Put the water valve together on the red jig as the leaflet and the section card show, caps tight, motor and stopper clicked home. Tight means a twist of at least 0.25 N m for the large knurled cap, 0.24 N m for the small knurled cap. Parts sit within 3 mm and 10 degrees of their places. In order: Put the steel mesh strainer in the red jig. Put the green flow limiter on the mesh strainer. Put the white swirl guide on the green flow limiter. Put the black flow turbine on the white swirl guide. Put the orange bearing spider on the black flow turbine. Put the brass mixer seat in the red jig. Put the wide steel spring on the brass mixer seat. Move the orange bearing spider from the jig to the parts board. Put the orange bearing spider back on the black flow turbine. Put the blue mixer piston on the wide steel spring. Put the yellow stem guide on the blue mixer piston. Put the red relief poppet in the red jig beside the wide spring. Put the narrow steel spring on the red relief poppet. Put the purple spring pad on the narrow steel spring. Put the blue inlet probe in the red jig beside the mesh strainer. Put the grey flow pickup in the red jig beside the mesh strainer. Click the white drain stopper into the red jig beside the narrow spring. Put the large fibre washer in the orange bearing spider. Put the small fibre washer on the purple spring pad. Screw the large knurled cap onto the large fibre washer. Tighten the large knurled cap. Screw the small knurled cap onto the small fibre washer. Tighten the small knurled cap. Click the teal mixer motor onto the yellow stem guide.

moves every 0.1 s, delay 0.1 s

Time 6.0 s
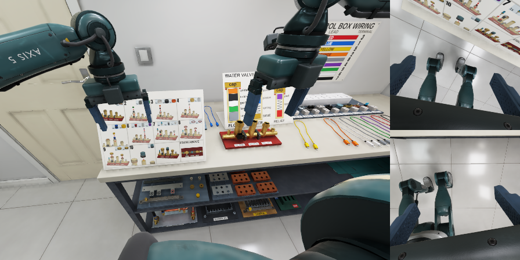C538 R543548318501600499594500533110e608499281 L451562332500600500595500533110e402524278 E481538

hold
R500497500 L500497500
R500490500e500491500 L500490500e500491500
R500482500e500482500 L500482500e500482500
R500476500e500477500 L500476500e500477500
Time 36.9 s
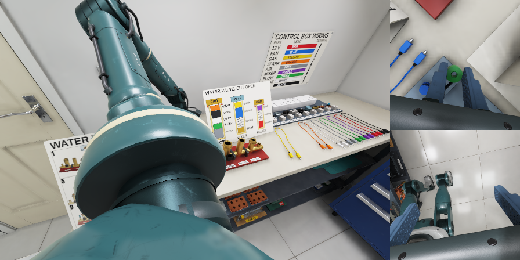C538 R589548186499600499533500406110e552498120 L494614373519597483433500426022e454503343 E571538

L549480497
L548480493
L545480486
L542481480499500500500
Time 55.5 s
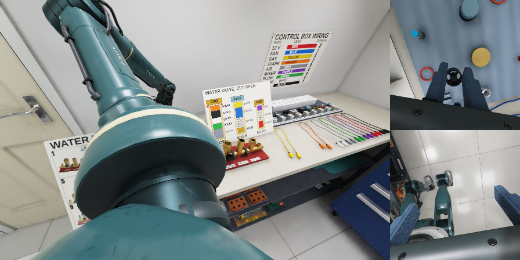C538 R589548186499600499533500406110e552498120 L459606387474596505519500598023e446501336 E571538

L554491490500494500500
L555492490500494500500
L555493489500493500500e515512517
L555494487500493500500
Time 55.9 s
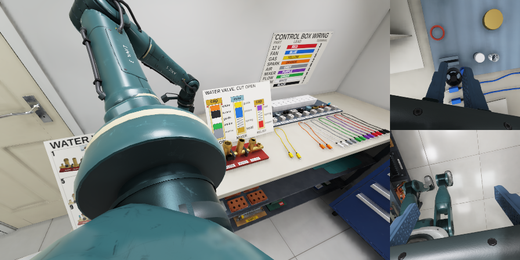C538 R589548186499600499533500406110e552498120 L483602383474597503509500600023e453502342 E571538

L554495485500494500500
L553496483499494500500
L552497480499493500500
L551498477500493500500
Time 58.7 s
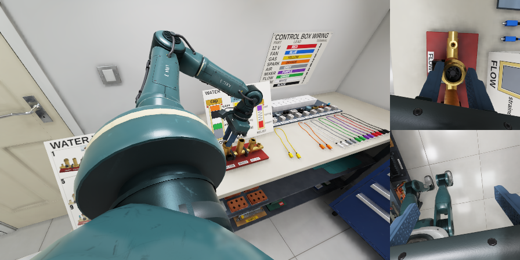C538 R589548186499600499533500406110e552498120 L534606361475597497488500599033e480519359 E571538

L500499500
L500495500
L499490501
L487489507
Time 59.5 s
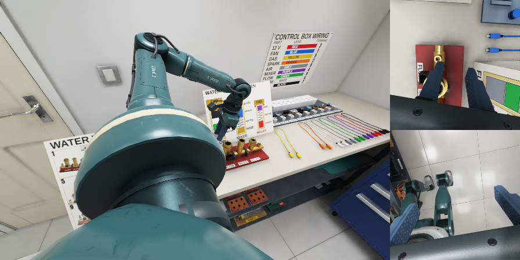C538 R589548186499600499533500406110e552498120 L522602366474597497489500599033e470520357 E571538

L452504523500509503500
L449505523500511503500
L449506523500512503500
L450507523500512503500
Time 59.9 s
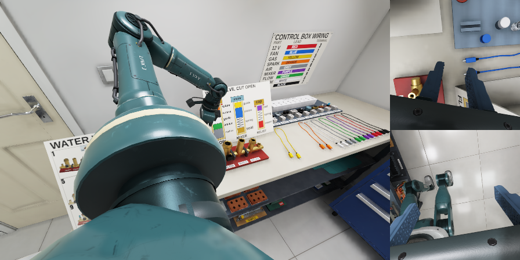C538 R589548186499600499533500406110e552498120 L502604376471596501503500600033e461511351 E571538

L449508523501512503500
L449509523501513503500
L450509522501513503500
L450509522501512503500
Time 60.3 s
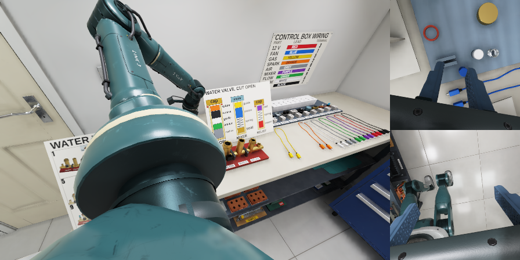C538 R589548186499600500533500406110e552498120 L480607386467594507522500598033e456505346 E571538

L450510521502512503500
L449511521502513503500
L449510521502513503500
L450510520502512503500
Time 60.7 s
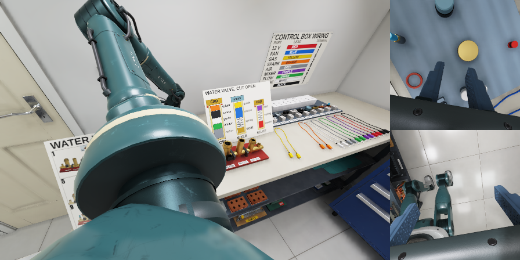C538 R589548186499600500533500406110e552498120 L458612395465592515540500592033e453504343 E571538

L450510520502512503500
L450511519502512503500
L449511519502513503500
L449511518502513502500
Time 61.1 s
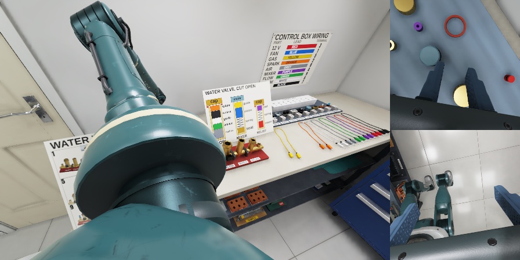C538 R589548186499600500533500406110e552498120 L436616403464590524556500583033e449507343 E571538

L449510518503512502500
L448509517503512502500
L449509517503513502500
L449508516503512502500
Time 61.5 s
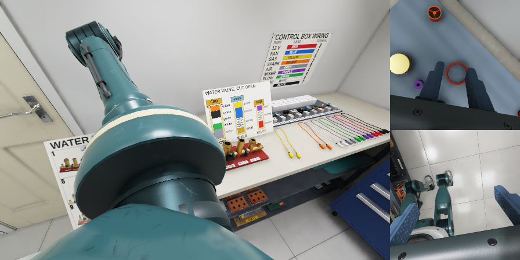C538 R589548186499600500533500406110e552498120 L414620411467588533570500571033e443514343 E571538

L451508514502510502500
L455507511502507501500
L464505508501504500500
L475504504
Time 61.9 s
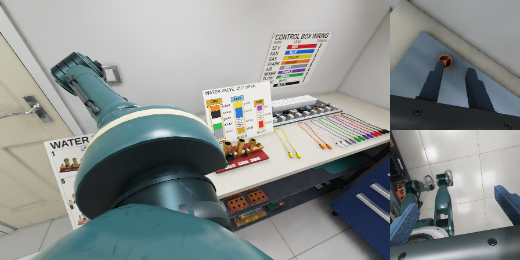C538 R589548186499600500533500406110e552498120 L394623416470587540579500561033e431529337 E571538

L489502502
L497500500
hold
L500500500
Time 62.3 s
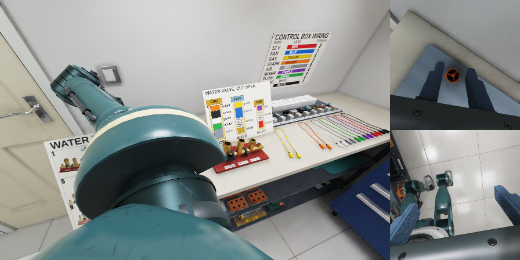C538 R589548186499600499533500406110e552498120 L389623417470587539579500561033e427535335 E571538

L500503501
L500509502
L500513502
L500513501
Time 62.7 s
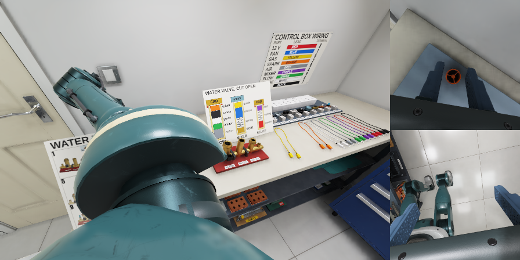C538 R589548186499600499533500406110e552498120 L389626417470587540579500561033e428536336 E571538

L501510501
L500506500
L500504499
hold
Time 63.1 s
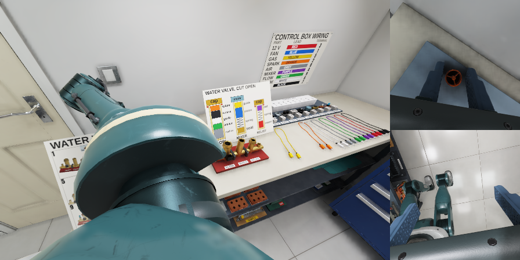C538 R589548186499600499533500406110e552498120 L389629417470587540579500561033e428540337 E571538

hold
L500500500500500500481
hold
hold
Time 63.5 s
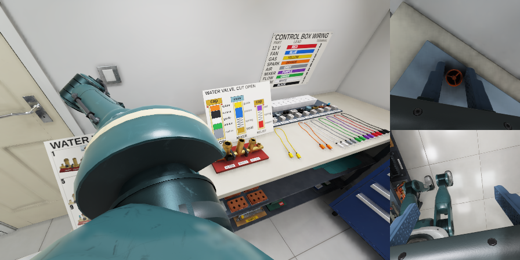C538 R589548186499600499533500406110e552498120 L389630417470587540579500561026e428540337 E571538

hold
hold
hold
L500495500
L502489500
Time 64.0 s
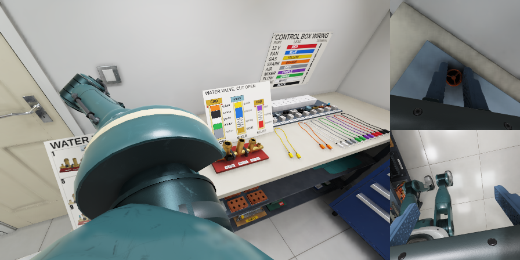C538 R589548186499600499533500406110e552498120 L389630417470587540579500561023e428540337 E571538

L515483499
L530479499
L543476499500500501500e518457507
L548476499e522459508
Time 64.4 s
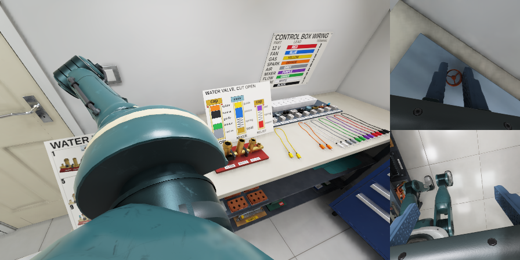C538 R589548186500600499533500406110e552498120 L398622417469587540579500561023e430530338 E571538

L550476500
L551477501
L551478501
L551479500
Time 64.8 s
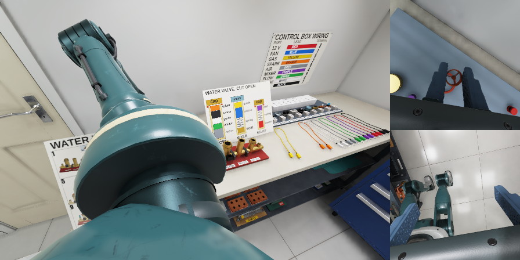C538 R589548186500600499533500406110e552498120 L419612417469586540579500561023e441514341 E571538

L551480499
L552482498499501500500e513484498
L553484496499504500500e510487497
L553486494500508500500e509488497
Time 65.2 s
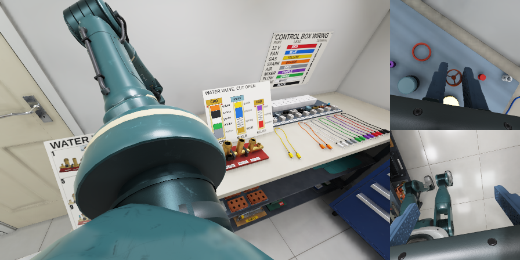C538 R589548186499600499533500406110e552498120 L442604416470587540580500560023e449505341 E571538

L553487492500512500500
L554489489500514500500
L553491485500515500500
L553494482500516499500
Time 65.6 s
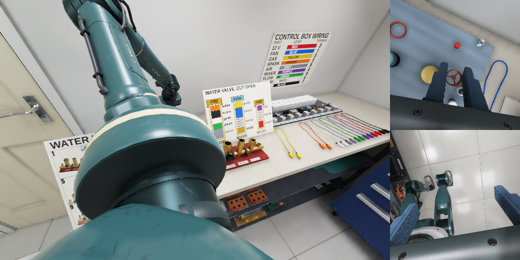C538 R589548186499600499533500406110e552498120 L465599412477586545589501545023e453499339 E571538

L552495478500516499500
L551496475500516500500
L549498473500516500500
L548499471500516500500
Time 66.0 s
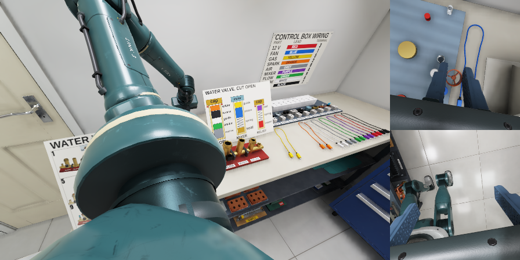C538 R589548186499600499533500406110e552498120 L487597403488586549597500523023e455496338 E571538

L547500469500516500500
L546501467499516500500
L544502465499516500500
L543502464500516499500
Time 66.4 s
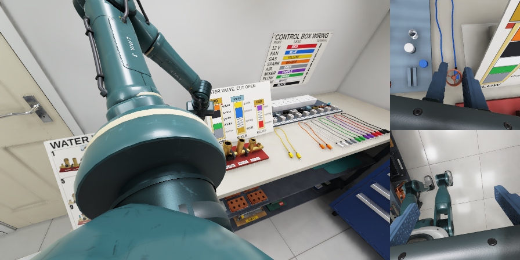C538 R589548186499600499533500406110e552498120 L507597389499587550600501500023e457496340 E571538

L542503464500516499500
L541504463500514500500
L539504463500509500500
L535505465
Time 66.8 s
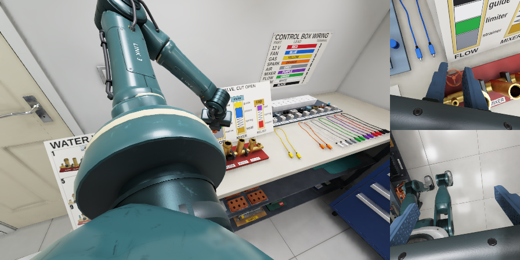C538 R589548186499600499533500406110e552498120 L525598374510586549598500479023e461501345 E571538

L528507472
L520507480500500500500
L510505489
L503502496
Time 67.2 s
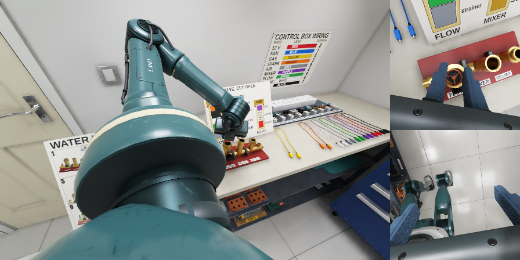C538 R589548186499600499533500406110e552498120 L536601363511586549598500478023e467514354 E571538

hold
hold
L501504501
L502508501
L501509501
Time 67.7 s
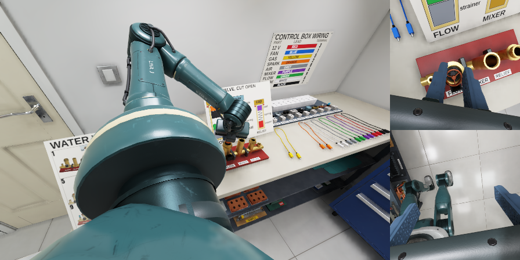C538 R589548186499600499533500406110e552498120 L536602362511586549598500478023e468516355 E571538

L501508500
hold
hold
hold
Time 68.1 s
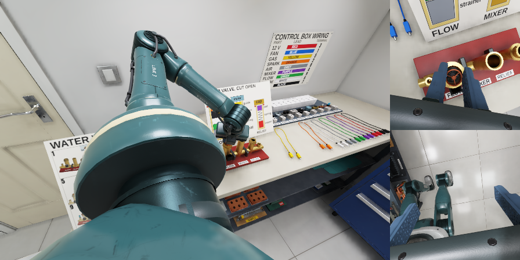C538 R589548186499600499533500406110e552498120 L537605363511586549598500478023e469519357 E571538

L500501500499500500510
hold
L500500500500500500500
hold
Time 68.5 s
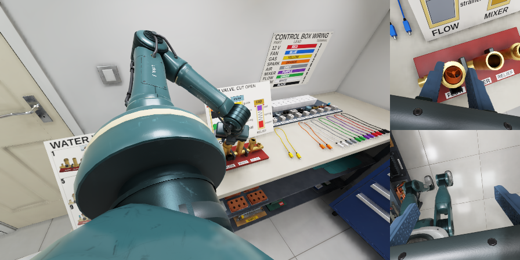C538 R589548186499600499533500406110e552498120 L536605363511587549598500478033e469519357 E571538

L500497500
L499492500
L495484506499498500500
L488477518496495501500
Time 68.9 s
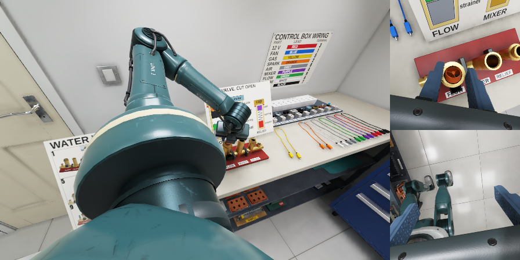C538 R589548186499600499533500406110e552498120 L536603363511587549598500478033e469518356 E571538

L478475527494492501500
L468477531492489501500
L461481531491487501497
L456485530490487501500
